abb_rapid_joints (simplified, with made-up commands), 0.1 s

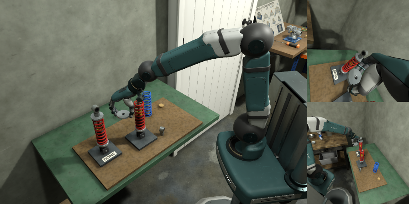R joints 22 3 117 23 1, 524 -167 279, 1 0 -100, 93 -37 1, 47, tips 15 13 124, 21 75 125, 4 75 125. Torso joints 609. Base. Camera 477 624 928, -8 -79 -60, -99 12 -2
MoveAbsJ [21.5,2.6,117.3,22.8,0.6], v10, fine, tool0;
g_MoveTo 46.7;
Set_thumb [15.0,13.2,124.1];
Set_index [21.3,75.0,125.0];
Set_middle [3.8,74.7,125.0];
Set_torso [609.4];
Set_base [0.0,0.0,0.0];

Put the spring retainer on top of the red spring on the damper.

MoveAbsJ [28.3,-0.5,116.7,26.6,0.3], v400, fine, tool0;
g_MoveTo 31.7;
Set_thumb [15.4,27.1,122.3];
Set_index [20.9,65.5,123.3];
Set_middle [4.0,69.5,123.9];
